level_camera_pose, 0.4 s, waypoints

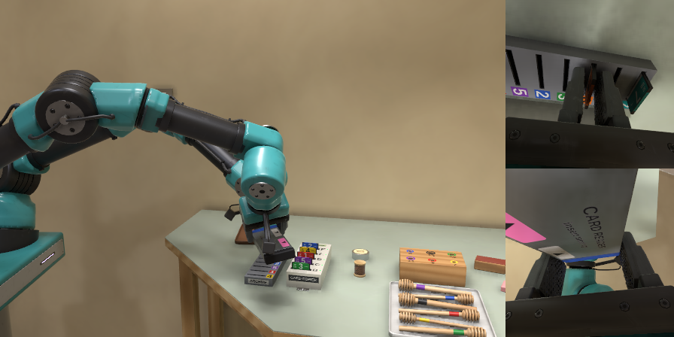R 19 345 1024, 1 78 63, -97 16 -18, 61. L 34 461 1205, 1 100 0, 27 0 96, 15. Camera 1298, 0 20 98, 100 2 0
R505586506501578563403516482061 L509615551501600500527500596015

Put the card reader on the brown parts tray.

R505586507501578563403516481052 L508605553
